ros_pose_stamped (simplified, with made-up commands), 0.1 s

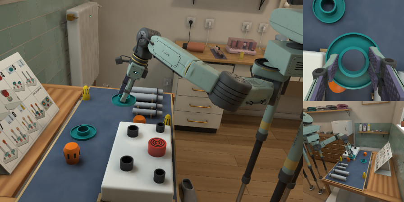R 783 21 156, 34 2 -94, 9 -100 1, 49. Base. Camera 671 929 603, 0 -89 -46, -100 -4 8
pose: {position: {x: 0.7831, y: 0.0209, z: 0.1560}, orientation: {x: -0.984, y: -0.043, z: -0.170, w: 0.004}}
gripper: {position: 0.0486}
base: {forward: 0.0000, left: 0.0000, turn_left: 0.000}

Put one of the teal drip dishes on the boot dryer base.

pose: {position: {x: 0.7672, y: 0.0714, z: 0.1689}, orientation: {x: -0.980, y: -0.109, z: -0.168, w: 0.015}}
gripper: {position: 0.0430}
base: {forward: -0.0002, left: 0.0001, turn_left: 0.000}
